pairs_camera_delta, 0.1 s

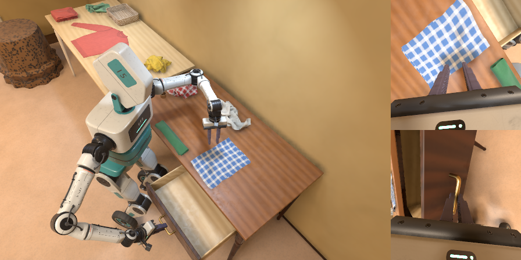R -174 534 1416, 54 11 84, -57 78 27, 11. L 106 68 1519, 0 76 65, -99 10 -12, 36. Base. Camera 2118, 3 -64 -77

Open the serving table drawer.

R: position x=-11 y=+7 z=-9 rotation rx=-0.9 ry=-0.3 rz=+0.4 grip=-11 | L: position x=-1 y=+0 z=-1 rotation rx=+0.0 ry=+0.1 rz=+0.0 | base forward=+0 left=+0 turn_left=+0.0
